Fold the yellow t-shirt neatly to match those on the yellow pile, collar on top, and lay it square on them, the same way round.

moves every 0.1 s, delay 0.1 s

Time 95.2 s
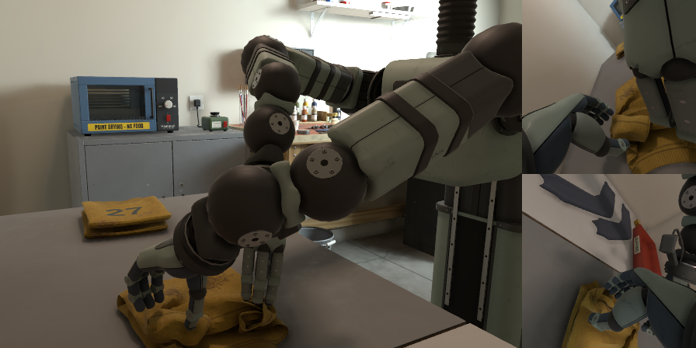C510 R501558382491599513500513401045t513511604i518569605m503568605r490569602e501483464 L474557366488598518581520444045t512489605i518432605m504432605r489431602e561491364

R497490509495500497500 L498488508495500497500
R497488511495500497500 L497487510495500497500
R497489511496500498500e490502516 L497488510496500497500
R498493507 L499492506497500499500
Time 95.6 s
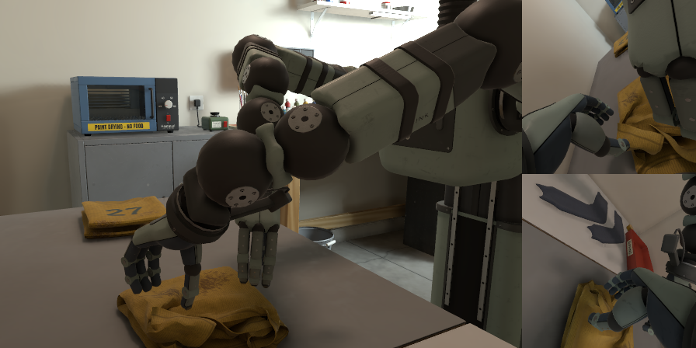C510 R499553385495600505500505400045t513511604i518569605m503568605r490569602e496482472 L473553369493599511581512443045t512489605i518432605m504432605r489431602e560484367

R499498502499500499500
L501500500500500500500
R501500501
hold
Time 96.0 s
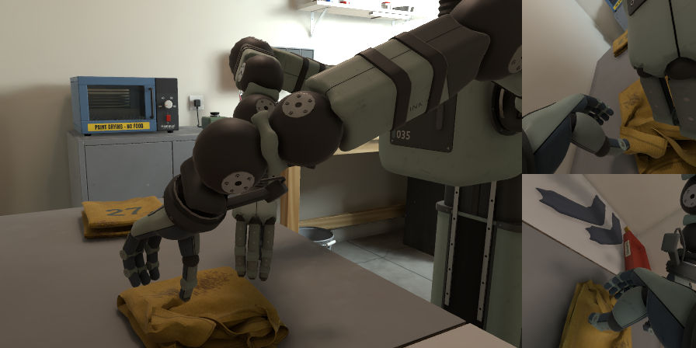C510 R499552386496600504501504400045t513511604i518569605m503568605r490569602e494482474 L472552370493599509581511443045t512489605i518432605m504432605r489431602e559482368

R500499503t500502500i500498500m500499500r500498500 L502498502t500502500i500498500m500498500r500498500
R497499508t500503500i500499500m500500501 L503498503499501500500t500505500i500495500m500495500r500495500
R494499514499500500500t500509499i500495499m500498500r500498500 L505499504498501499500t500509500i500491500m500492500r500492500
R492499519498500499500t500501500i500498500m500498500 L506499506498501498500t500511500i500490500m500490500r500490500
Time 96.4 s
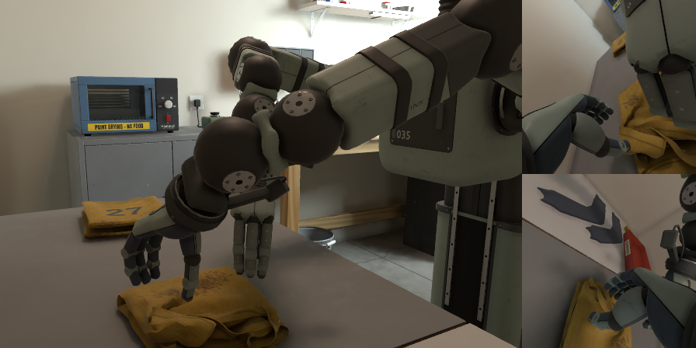C510 R498552388496600504501504400043t513513604i518567605m503568605r490567602e494482476 L473551370494599509581510442051t512492605i518429605m504428605r489428602e559482368

R490500521t500505500i500496500m500497500 L506498507498501498500t500511500i500489500m500489500r500489500
R489500523499500499500t500497500i500501500m500499500 L506499508497501499500t500511499i500489500m500489500r500491500
R489500523498499499500i500501500 L506499507497501499500t500509498i500492499m500490500r500490500
R489500523497500499500 L506499506497501498500i500495499
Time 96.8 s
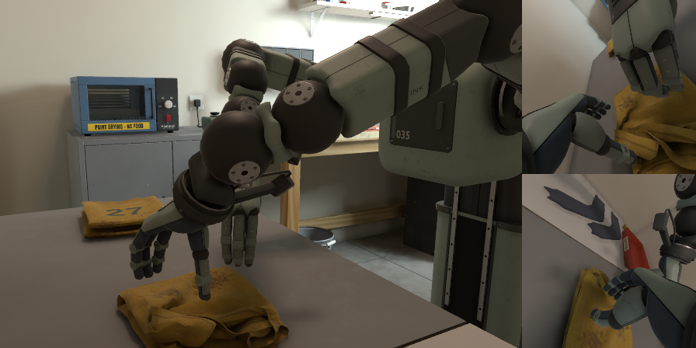C510 R493552397497600501501501400037t513515604i518565605m503565605r490567602e490482485 L475551373496600505580506441079t512506604i518414605m503415605r489415603e559478370

R490500522498500499500 L505499505497501497500
R491500519498500498500e494508521 L504500503497502497500
R492501516498500498500 L503501502497502498500
R493502514 L502505502497502498500
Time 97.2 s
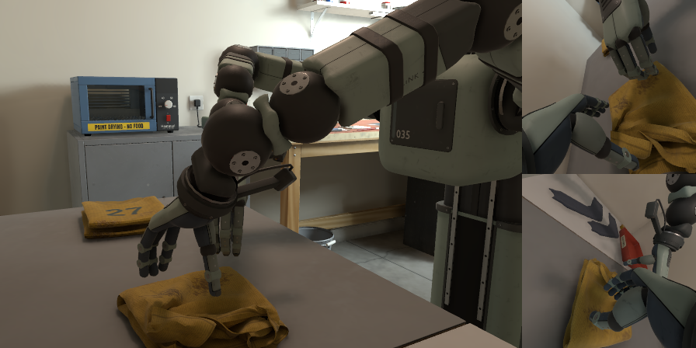C510 R488553406500600498501498400040t513513604i518565605m503566605r490566602e486484497 L477552374500600501579500439080t512510603i518410604m503410605r489409603e559475372

R494501512 L502509502498502498500
R495501510 L502511500498502498500
R496502509 L502511500498502498500
R497502508 L503510499
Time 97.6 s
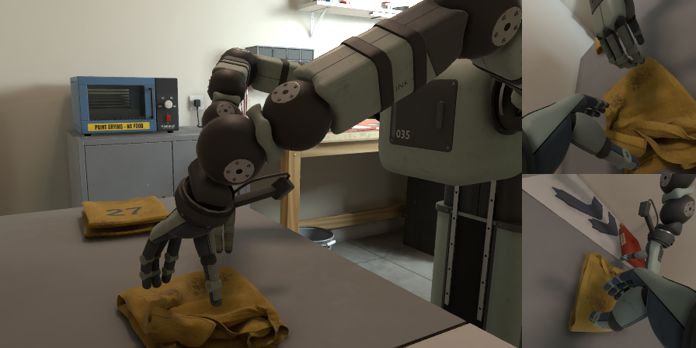C510 R485554411500600497501497400040t513513604i518565605m503566605r490566602e486485502 L477556374503600497577495436080t512510603i518410604m503410605r489409603e557476373

R498502507 L504509498
R499501505 L504508497
R499501503 L504507496
R500502502 L504506496
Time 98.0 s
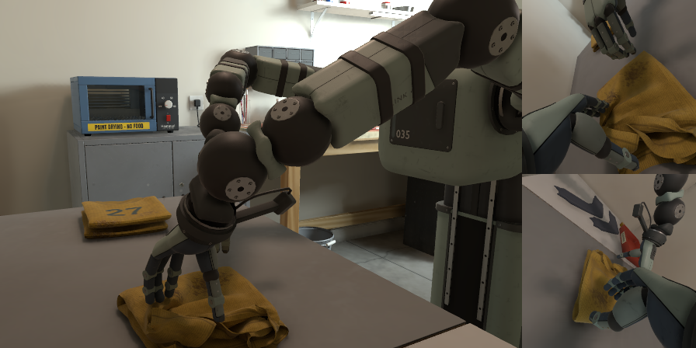C510 R484555413500600497501497400040t513513604i518565605m503566605r490566602e485485505 L478560373504600497577495436080t512510603i518410604m503410605r489409603e556479373

L503505497
R500500501
L502500500
hold
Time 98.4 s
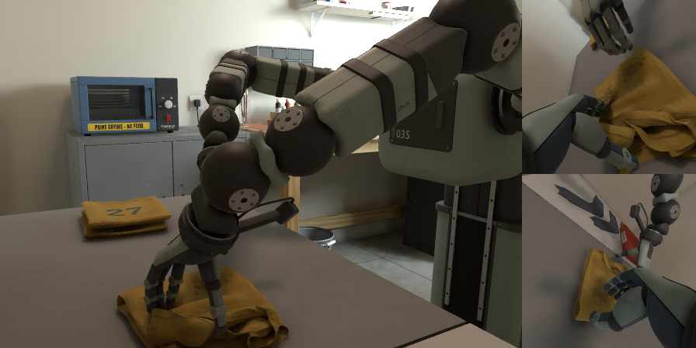C510 R484555413500600497501497400040t513513604i518565605m503566605r490566602e485486505 L479562372504600497577495436080t512510603i518410604m503410605r489409603e556480372

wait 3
R502499500
R502499499 L502499500
hold
hold
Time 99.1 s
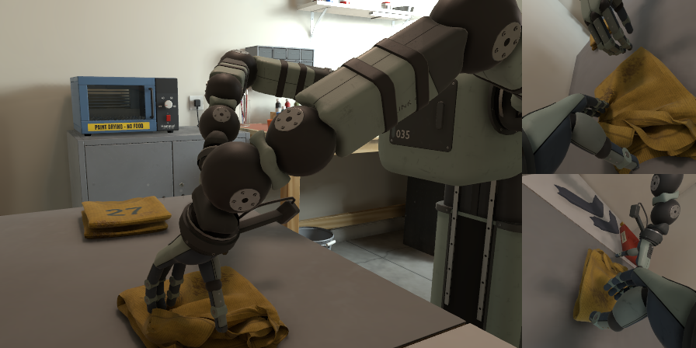C510 R484555413500600497501497400040t513513604i518565605m503566605r490566602e485486505 L479562372504600497577495436080t512510603i518410604m503410605r489409603e556480372

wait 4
L503502499
L504504497
L505503496500499500500
L505502495
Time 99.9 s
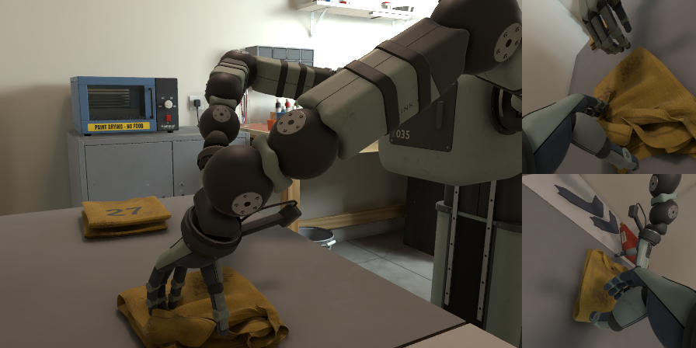C510 R484555413500600497501497400040t513513604i518565605m503566605r490566602e485486505 L480563371504600497577495436080t512510603i518410604m503410605r489409603e556481372

L505500494
L506499493
L506498492
L506498491
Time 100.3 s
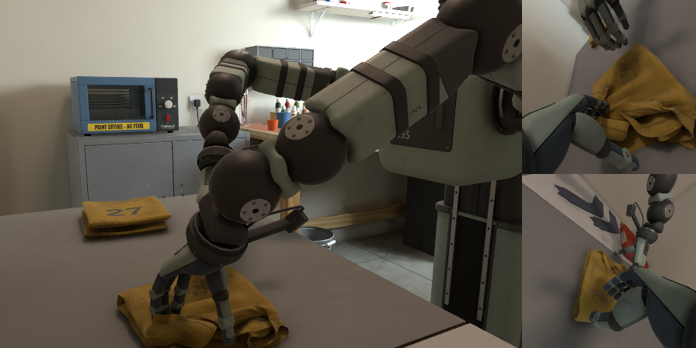C510 R484555413500600497501497400040t513513604i518565605m503566605r490566602e485486505 L482564368504600497577495437080t512510603i518410604m503410605r489409603e558481370

L506496491
L506495491
L506496491
L506497490
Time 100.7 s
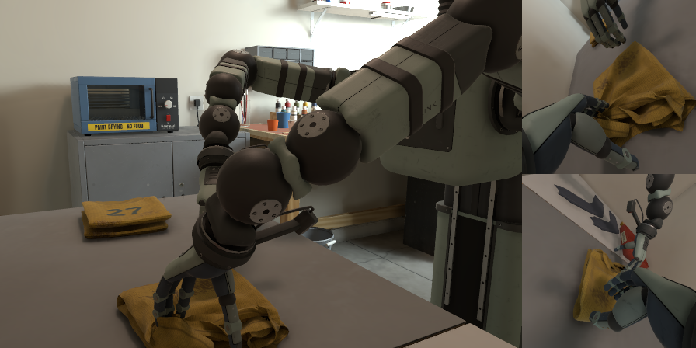C510 R484555413500600497501497400040t513513604i518565605m503566605r490566602e485486505 L484562364504600497577495437080t512510603i518410604m503410605r489409603e560480368

L507498490
L507500490
L506500491
L506501492
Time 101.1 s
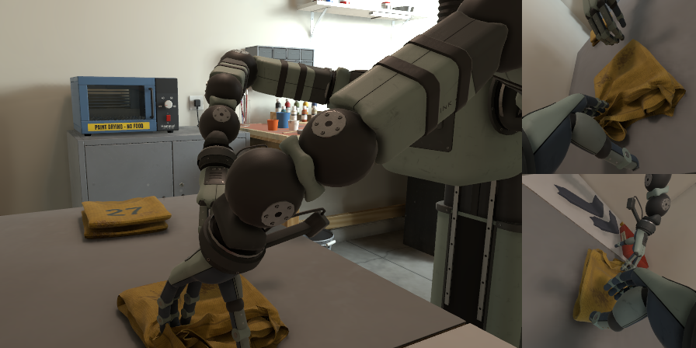C510 R484555413500600497501497400040t513513604i518565605m503566605r490566602e485486505 L486562360504600497577495437080t512510603i518410604m503410605r489409603e561480366

L506502492
L505502492
L505502493
L505503495
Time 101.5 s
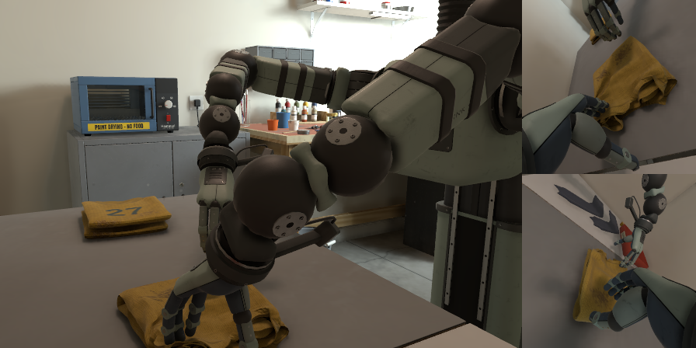C510 R484555413500600497501497400040t513513604i518565605m503566605r490566602e485486505 L488563355504600497577495437080t512510603i518410604m503410605r489409603e563482365

L504502496
L503502496
hold
L502500500
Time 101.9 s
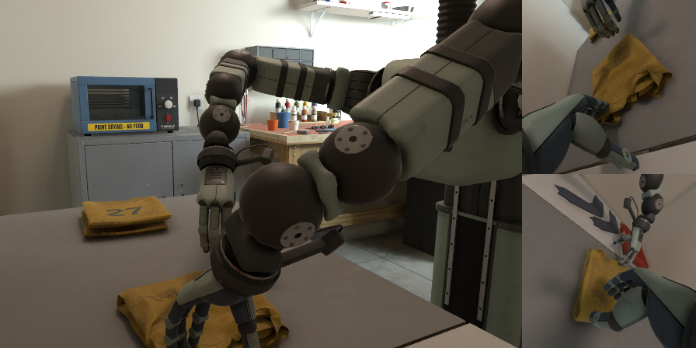C510 R484555413500600497501497400040t513513604i518565605m503566605r490566602e485486505 L490564353504600497577495437080t512510603i518410604m503410605r489409603e563483364

hold
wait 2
L501498501t501498501i500501500r500501500
L501495501t500491501i500504501m500504500r500504500
L501492501t500488501i500507501m500508500r500508500
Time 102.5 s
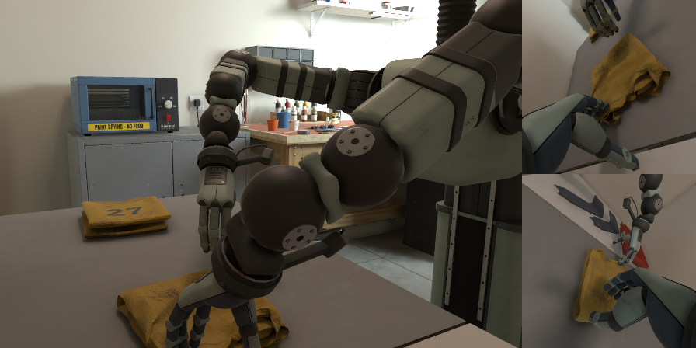C510 R484555413500600497501497400040t513513604i518565605m503566605r490566602e485486505 L490564353504600497577495437080t512510603i518411604m503410605r489409603e563483364

L501490501t500487501i500509501m500510500r500510499
L500489501t500488500i500510500m500511500r500510499
L500489502t500489500i500510500m500511500r500510500
L499489504t500496500i500510500m500511500r500510500
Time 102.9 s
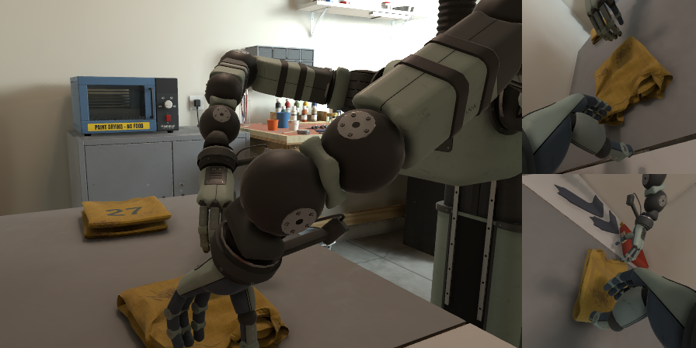C510 R484555413500600497501497400040t513513604i518565605m503566605r490566602e485486505 L490561353504600497577495437061t512496605i518422605m504421605r489421602e564481364

L495488507501500501500t500496500i500505500m500507500r500505500
L491486512t500497500i500505500m500505500r500505500
L485487520501499502500t500499500i500501500m499500500r500505500
L480488527502498502500t501492499i500505500m500502500r500504500
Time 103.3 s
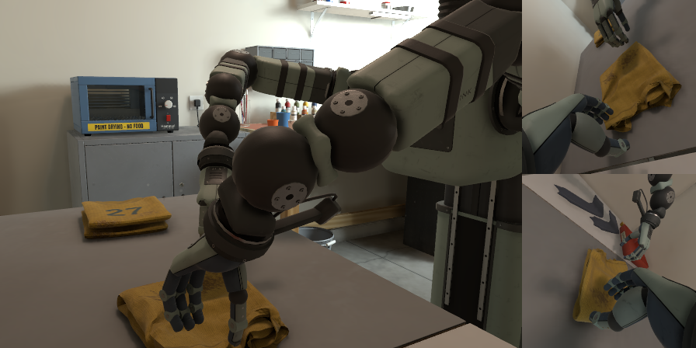C510 R484555413500600497501497400040t513513604i518565605m503566605r490566602e485486505 L487556356503600498577496437045t512489605i518431605m504431605r490430602e563478365

L478490530502498502500t501500500i500501500r500501500
L478493530501498502500t500497500i500503500r500501500
L480497528t500502500i500501500m500502500
L481498527501499501500m500501500
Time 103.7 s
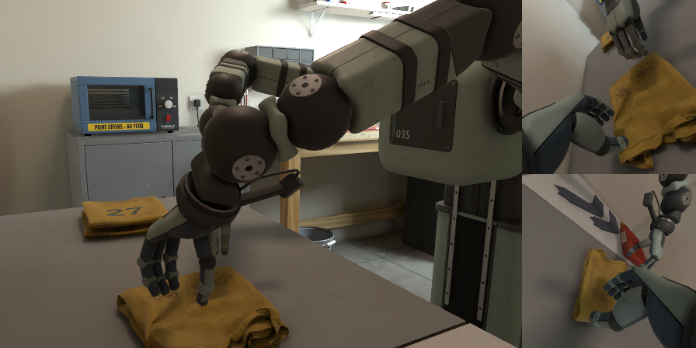C510 R484555413500600497501497400040t513513604i518565605m503566605r490566602e485486505 L477552368500600500579500439040t513486604i518434605m503433605r490433602e559477371

L482500525501499501500
L484500524501499501500
L485501524501499502500
L485501522
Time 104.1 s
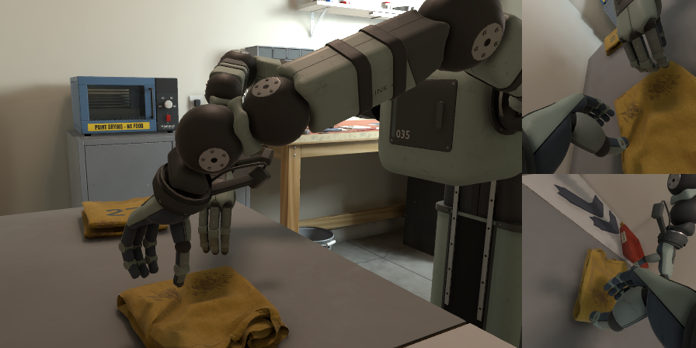C510 R484555413500600497501497400040t513513604i518565605m503566605r490566602e485486505 L468552379499600501580501440040t513487604i518434605m503434605r490434602e553480377

L487501520500499501500
L489502518
L490502516501499501500
L492502513
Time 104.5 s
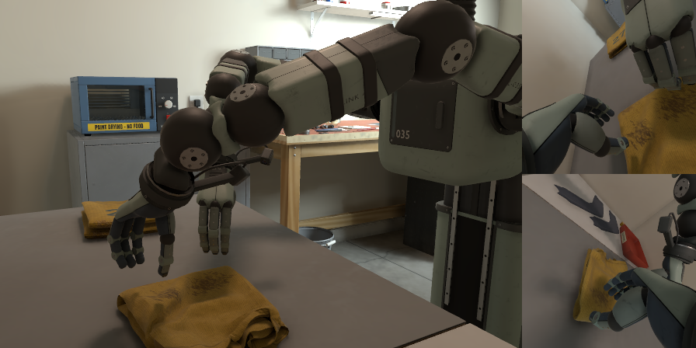C510 R484555413500600497501497400040t513513604i518565605m503566605r490566602e485486505 L462553388498600502581503441040t513487604i518434605m503434605r490434602e549483382

L496501508
hold
hold
hold
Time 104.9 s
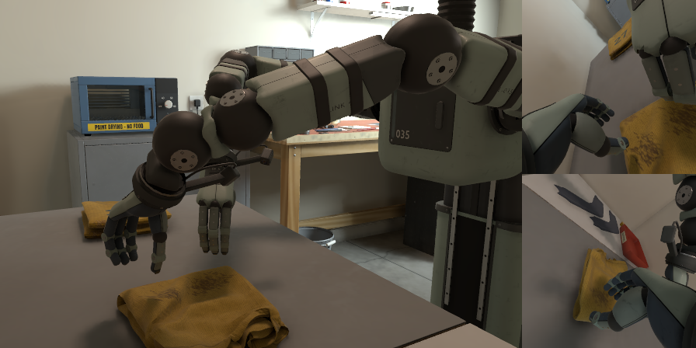C510 R484555413500600497501497400040t513513604i518565605m503566605r490566602e485486505 L459553391497600503581504442040t513487604i518434605m503434605r490434602e547486384

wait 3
L503499500
hold
L502499500
hold
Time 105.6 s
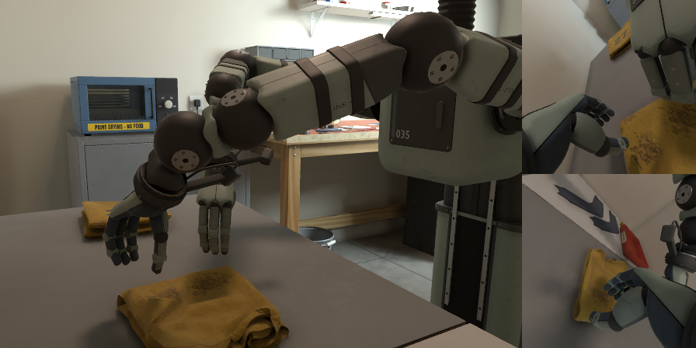C510 R484555413500600497501497400040t513513604i518565605m503566605r490566602e485486505 L459553391497600503581504442040t513487604i518434605m503434605r490434602e547485384

hold
R500500502499498500500 L500501503499500499500
R498501504498495500500 L498502506498499499500
R496502505498494500500 L497504507497499499500
R496503505498493499500 L497505507497499498500
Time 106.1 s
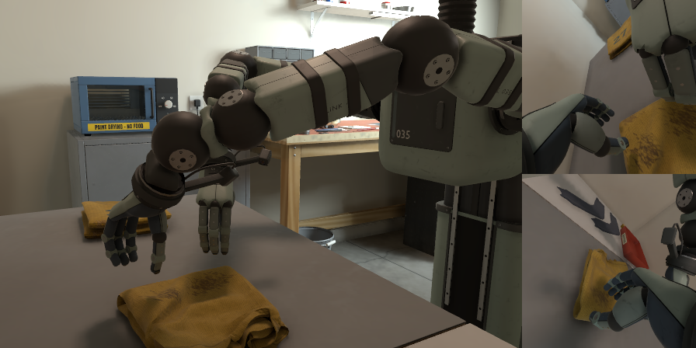C510 R483556414500600496504496400040t513513604i518565605m503566605r490566602e485486506 L458554392498600501582502442040t513487604i518434605m503434605r490434602e546486386

R497505505498492499500 L497506508497498498500
R497507505497491499500 L497507507497498498500
R498507504497491499500 L498508506496499498500
R498508503498491499500 L500510505496499498500
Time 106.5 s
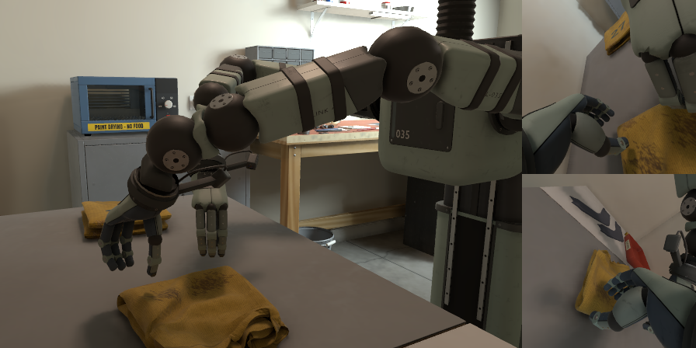C510 R481558416503600492517492402040t513513604i518565605m503566605r490566602e485489509 L456557395501600496583497444040t513487604i518434605m503434605r490434602e544489391

R500509502498492499500 L500510503497499499500
R501510501497495499500 L501510503498500499500
R501510500497497499500 L502510502498500499500
R501511501498497499500 L502510501498500499500
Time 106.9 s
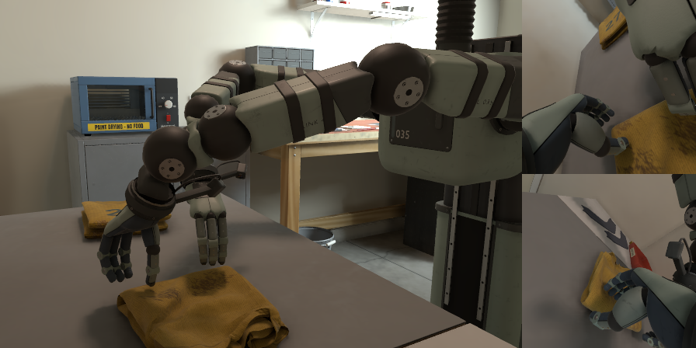C510 R480562417505599489527488405040t513513604i518565605m503566605r490566602e484492509 L455562397504600492583492445040t513487604i518434605m503434605r490434602e542494394

R501509500498497499500 L502509501498500499500
R501508500 L502507501
R502504500499499500500 L503504500499500500500
hold
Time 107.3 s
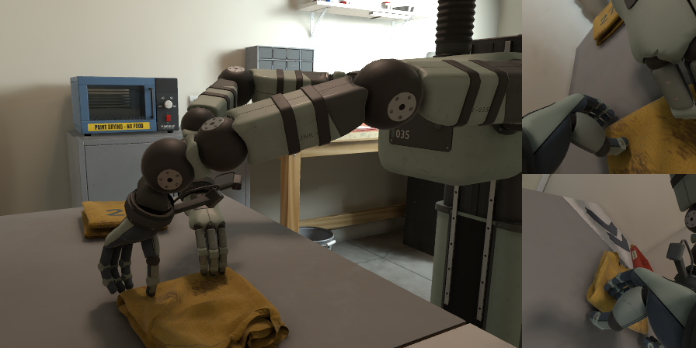C510 R480566417507599486531485406040t513513604i518565605m503566605r490566602e484495508 L454566397506599489583489445040t513487604i518434605m503434605r490434602e541498397

hold
hold
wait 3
L504499500
hold
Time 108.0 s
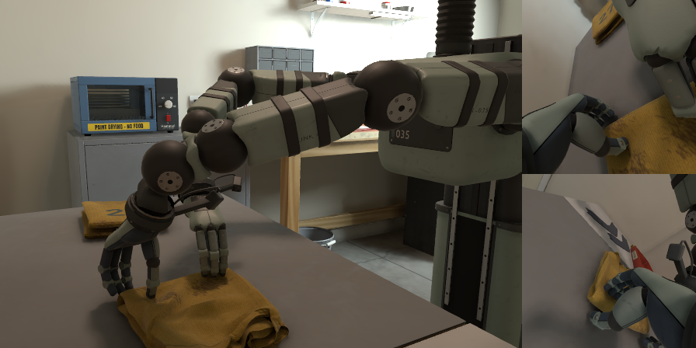C510 R480567417507599486531484406040t513513604i518565605m503566605r490566602e484495509 L455567397506599489583489445040t513487604i518434605m503434605r490434602e541498397

hold
hold
R501501500 L502500500
R501502499 L503501500
R502503499 L503502500
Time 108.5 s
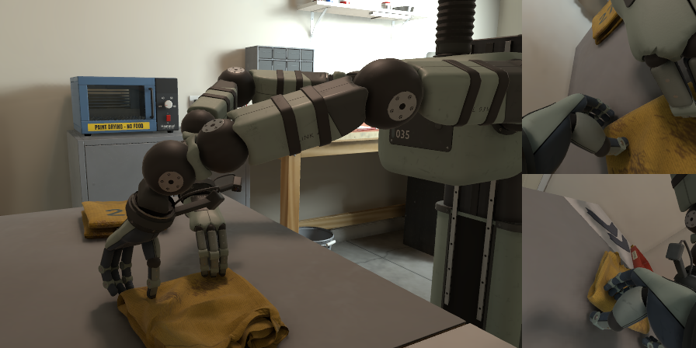C510 R480567417507599486531484406040t513513604i518565605m503566605r490566602e484495509 L455567397506599489583489445040t513487604i518434605m503434605r490434602e541498397

R502503499 L503502499
R502503499 L503503500
R501503499 L503503500
R501503500 L503503500t499500500
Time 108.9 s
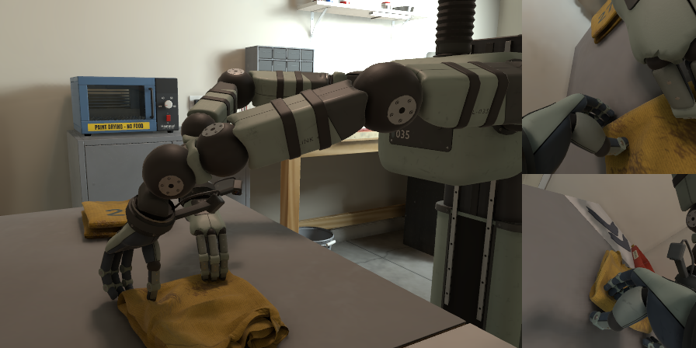C510 R480569417507599486531484406040t513513604i518565605m503566605r490566602e484496508 L455568397506599489583489445040t513487604i518434605m503434605r490434602e541499397

R501502500 L503502499
R501502499
R502503499 L503502500
R502504499 Lt500500501
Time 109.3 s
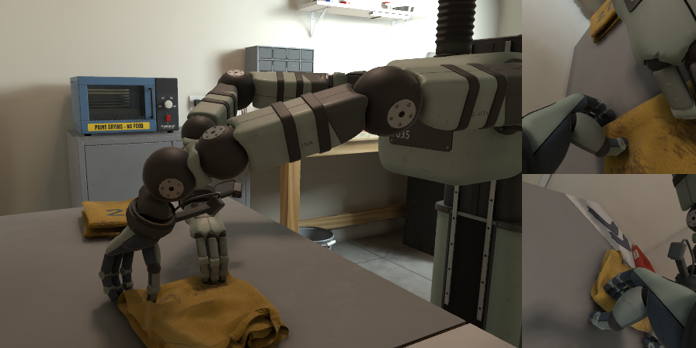C510 R480570417507599486531484406040t513513604i518565605m503566605r490566602e484497507 L455569397506599488583489445040t512487604i518434605m503434605r490434602e541500397

L503502499
R501503500
Rt500500501m500501501
hold
Rr500499500 Lt501501500
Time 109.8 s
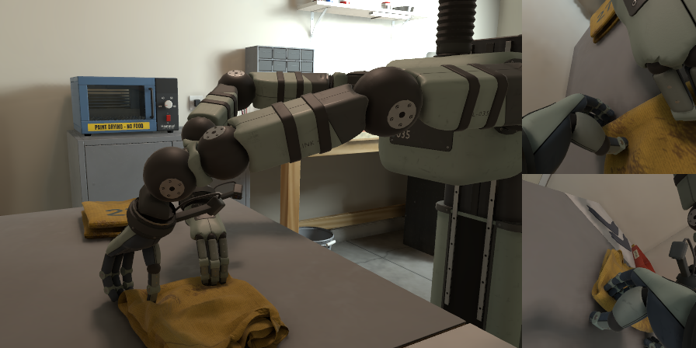C510 R480570416507599485531484406040t513513604i518565605m503565605r490566602e484497507 L455569397506599488583489445039t512486605i518434605m503434605r490434602e541500397

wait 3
R502503500501500500500t500503500i500497500m500497500r500497500 Lt500497500i500503500m500503500r500503500
R502503500503500500500t500505500i500495500m500495500r500495500 L502502500500500500500t500495500i500505500m500505500r500505500
R501503500504500501500t500505500m500495500r500495500 Li500505500m500505500r500505500
R501503500t500505500i500495500m500495500r500495500 L503503500500500500500t500495500i500505500m500505500r500505500
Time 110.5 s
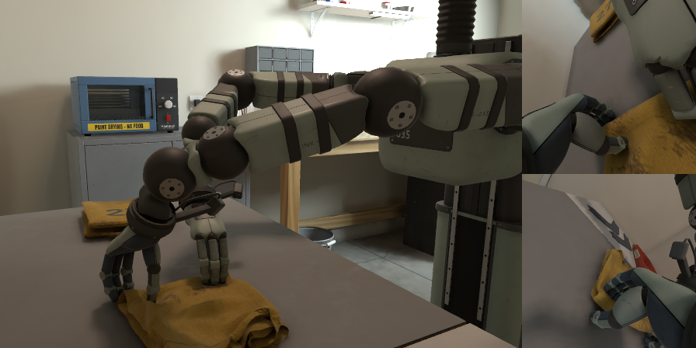C510 R481570416507599487531486406036t513515605i518563605m503564605r490563602e484496506 L455569397506599488583488445036t513486605i518437605m504437605r490437602e541501397

R501503501501500500500t500505500i500495500m500495500r500495500 Lt500494500i500505500m500505500r500505500
Rt500505500i500495500m500495500r500495500 Li500505500m500505500r500505500
Rt500505500i500495500m500495500r500495500 Lt500494500i500506500m500505500r500505500
Rt500505500i500495500m500495500r500495500 Lt500498499i500506500m500505500r500505500
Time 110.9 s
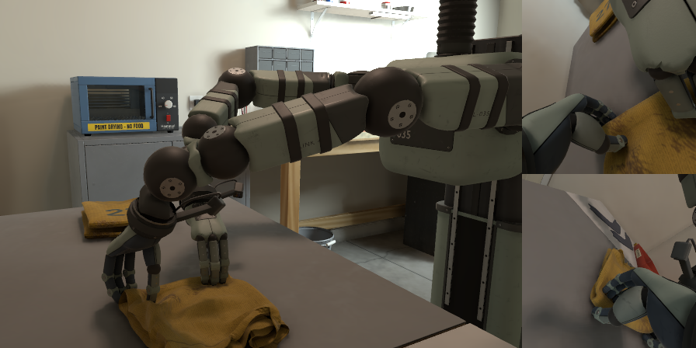C510 R481570416506599488532487406026t513521605i518559605m503559605r490558602e484496505 L455569397506599487583488446028t513484605i518443605m504443605r490443602e541500397

Rt500505500i500494500m500495500r500495500 Li500506500m500505500r500505500
Rt500506500i500494500m500494500r500495500 Li500506500m500505500r500505500
Rt500506500i500493500m500494500r500495500 Lt500498500i500506500m500505500r500505500
R501505502t500507499i500492499m500496499r500495500 Lt500498500i500506500m500506500r500505500
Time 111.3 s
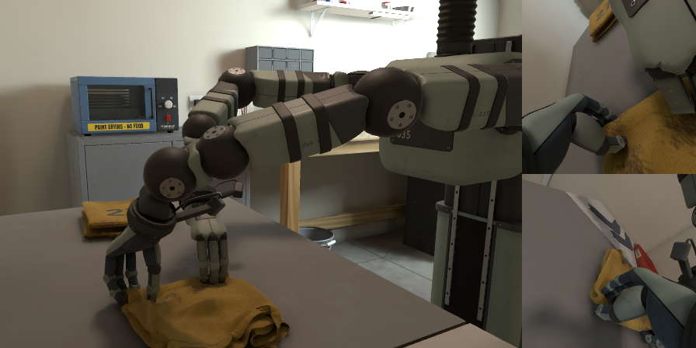C510 R481570416506599488532487406018t513525605i518555606m503556606r490552602e484496505 L455569397506599487583488446022t513484604i518450606m504449606r490449602e541500397

Rt500508499i500491499m500500499r500494500 Li500507499m500506499r500505500
Rt501508499i500493499r500494500 L502503500i500507499m500506500r500505500
R500504503i500496499r500494499 Li500507498m500506499r500505500
R501505503t501505499i499493498r500497499 Lm500506500r500506500
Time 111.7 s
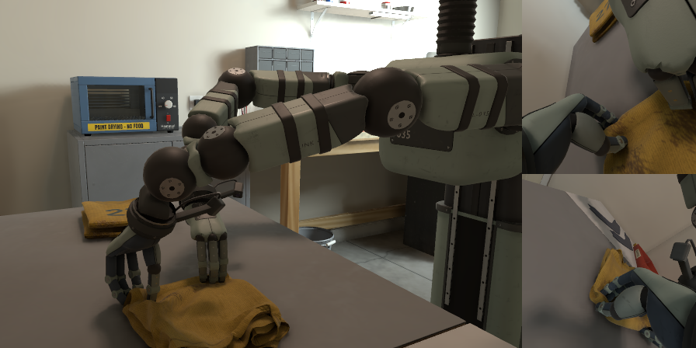C510 R481570416506599488532487406011t511530605i518552607m503554605r489547603e484496505 L455569397506599487583488446017t512485605i518456606m503455606r490455602e541501397

Rt502514495i499487496m500497499 Lt500495500i500503499r500506500
Rt504525489i499481493m501494498 Lt501484498i499506498m500503498
Rt505532483i498477490m501492497 Lt502472493i498512495m501506496
R501504502 Lt504463486i497518490m501509494
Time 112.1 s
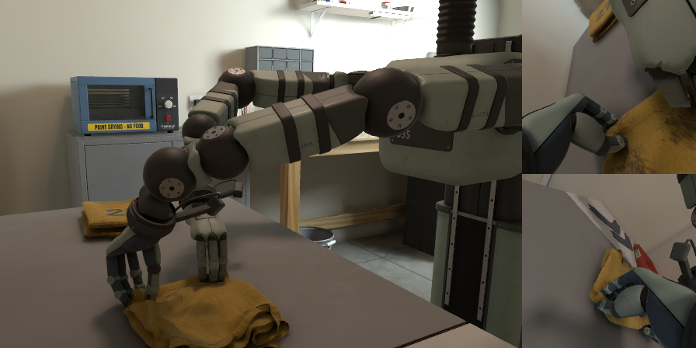C510 R481570416506599488532487406005t511533605i518549606m503552604r489546603e484496506 L455569397506599487583488445012t512484605i518460605m503460606r489461603e541501397

Rr501494497 Lt504466487i497517491m501509496
Rm500494498
Lt504467486i497517490m502510495
Lt505465486
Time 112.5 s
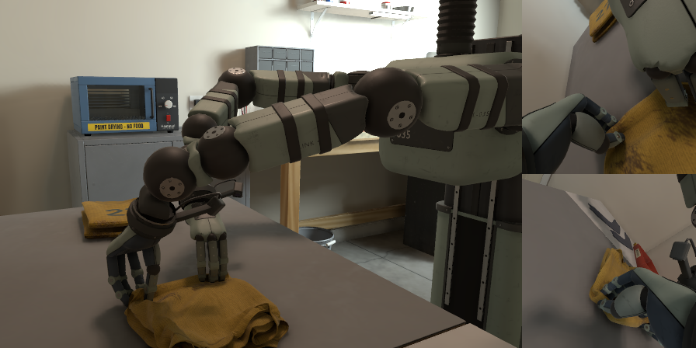C510 R480570416506599488531487406003t512534604i520548606m504551604r489546603e484496505 L455569397506599487583488446004t512479604i518462604m502461605r489462603e541500397

hold
hold
hold
Rm500494498 Lt504465485
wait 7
R502499502 L502498500501500500500
R502494501502500500500 L502493500
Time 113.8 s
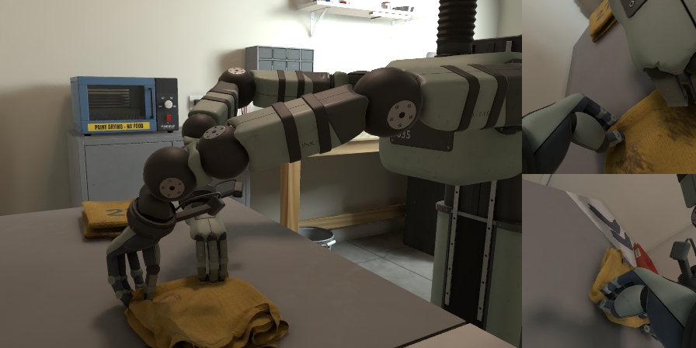C510 R480570416506599488531487406003t512534604i520548606m504551604r489545602e484496505 L455569397506599487583488446004t512478604i518461604m502461605r489462602e541500397

R503488500 L503487499502500501500
R504482499501500500500 L503481498
R504478499501501501500m500494497 L504478498501500502500
R503477499502500501500 L504477499502500502500
